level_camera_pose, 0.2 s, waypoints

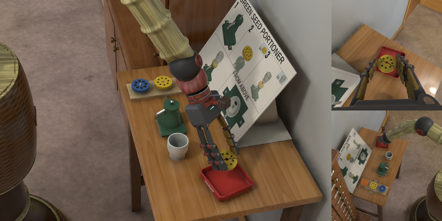R 188 1036 931, 43 84 -34, -64 1 -77, 57. Camera 1122, 2 68 73, 100 -3 0
R547759483543584466436501423057

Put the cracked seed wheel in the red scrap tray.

R550762479537586465432500427046
